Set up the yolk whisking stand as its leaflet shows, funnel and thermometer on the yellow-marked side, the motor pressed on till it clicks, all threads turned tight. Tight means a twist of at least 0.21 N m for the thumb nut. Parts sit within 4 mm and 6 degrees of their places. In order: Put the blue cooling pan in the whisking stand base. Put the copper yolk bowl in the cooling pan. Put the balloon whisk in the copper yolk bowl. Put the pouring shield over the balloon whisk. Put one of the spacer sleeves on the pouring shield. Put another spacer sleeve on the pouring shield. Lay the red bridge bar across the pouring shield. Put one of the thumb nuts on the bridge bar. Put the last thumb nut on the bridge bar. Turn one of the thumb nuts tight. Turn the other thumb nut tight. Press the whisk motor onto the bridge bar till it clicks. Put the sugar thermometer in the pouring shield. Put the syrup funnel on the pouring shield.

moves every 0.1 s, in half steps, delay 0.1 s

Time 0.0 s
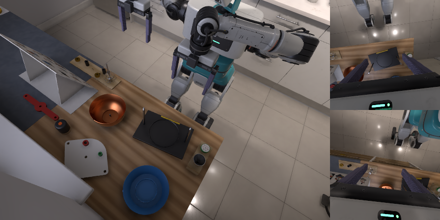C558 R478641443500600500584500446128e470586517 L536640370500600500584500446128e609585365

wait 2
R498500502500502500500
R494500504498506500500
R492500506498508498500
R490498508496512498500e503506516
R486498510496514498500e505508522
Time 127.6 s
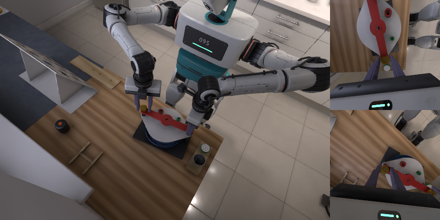C558 R491672360500600500600500493038e459611428 L541672338500600500547500588038e615590342

hold
R500500500500500500500 L500500500500500500500
hold
R500500500
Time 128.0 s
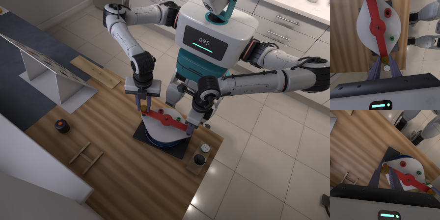C558 R491672360500600500600500493029e459611428 L541672338500600500547500588028e615590342

hold
R500500500500526500490 L500500500500526500500
R500500500500574500500 L500500500500574500490e504512492
R500500500500608500500 L500500500500608500500
R500500500500618500500e504484504 L500500500500618500500e504522488
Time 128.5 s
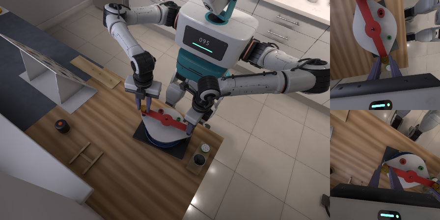C558 R491672360500600500595500468029e459610428 L541672338500600500568500573028e615591341

R502500500500618498500 L500500500500620500500
R502500500498618500500 L500500500500620500500
R502500500498620500500 L500500500500618500500e502520490
R502500498500620498500 L500500500500618500500
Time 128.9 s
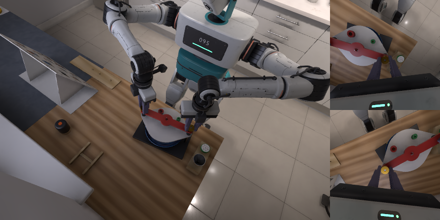C558 R491672360499600500535500406029e460607428 L541672338500600500600500493027e616597338

R502500498500620498500e508480502 L500500500500620500500
R500500498498620500500 L500500500500620500500e500518492
R500500500498618500500 L502500500500618498500
R500500500498618500500 L502500500500618498500e500516494
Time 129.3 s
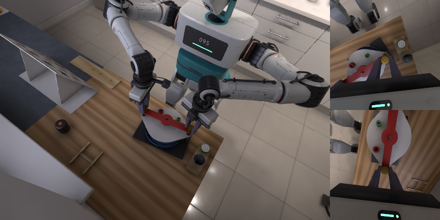C558 R491672360500600500448500415027e461603429 L541672338500600500557500418027e616601336

R500500500500620500500 L502500500500620500500
R500500500500620500500 L502500498500620500500e500516494
R500500500500618500500 L502500498500620498500
R500500500500618500500 L502500498500618500500e498514496
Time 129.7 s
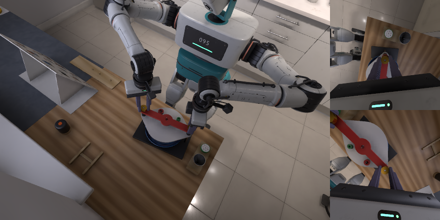C558 R491672360500600500400500498027e463598430 L541672338500600500461500408027e616606335

R500500500500620500500e516472503 L502500498500618500500
R500500500500620500500 L502500498500620500500
R500500500500620500500 L502500498500620500500
R502500500500620500500 L502500498500618500500e498508498
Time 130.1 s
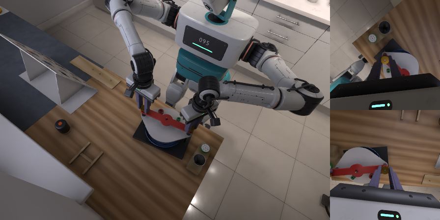C558 R491672360500600500428500569027e466594430 L541672338500600500407500462027e616609334

R502500500500618500500 L500500498500618500500
R502500498500618500500 L500500498500620500500
R502500498500618500500 L500500498500620500500e498514496
R502500498498620500500 L500500498500618500500
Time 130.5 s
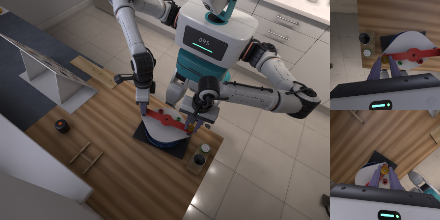C558 R491672360500600500509500600027e469589430 L541672338500600500413500549027e616612333

R502500498498592500500 L500500498500592500500
R502500498500544500500 L500500498500546500500
R502500498500512500500
hold
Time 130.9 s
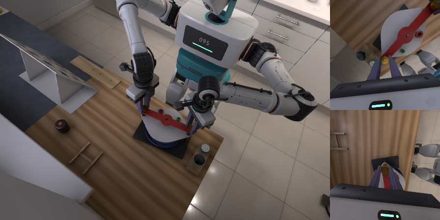C558 R491672360500600500567500574027e473585430 L541672338500600500459500591027e616614333

hold
R502500498500498500511 L500500498500498500511
hold
hold
hold
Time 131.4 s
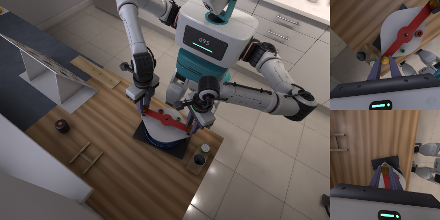C558 R491672360500600500568500574027e473585430 L541672338500600500460500592031e616614333

L500500500500500500500
hold
R498500500500472500500 L500500502500474500500e502490502
R498500500500426500500 L500500502500426500500
